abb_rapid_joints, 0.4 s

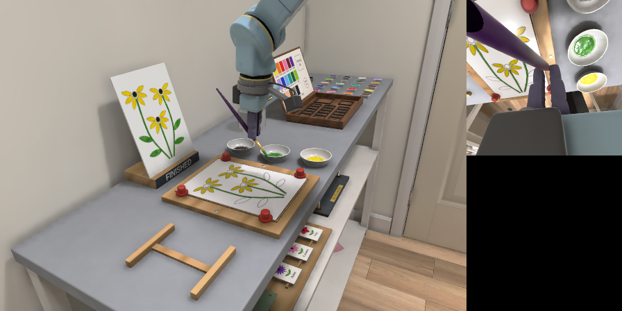R joints -26 44 -25 96 11 48 -22, 611 90 92, 8 -1 -100, 0 -100 1, 7. Torso joints 503. Camera 304 664 355, 48 -76 -44, -86 -51 -5
MoveAbsJ [-26.0,43.6,-24.7,95.9,11.0,48.1,-22.2], vmax, fine, tool0;
g_MoveTo 7.1;
Set_torso [503.0];

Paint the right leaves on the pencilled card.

MoveAbsJ [-29.4,44.3,-24.3,96.9,12.0,46.3,-18.7], vmax, fine, tool0;
g_MoveTo 0.1;
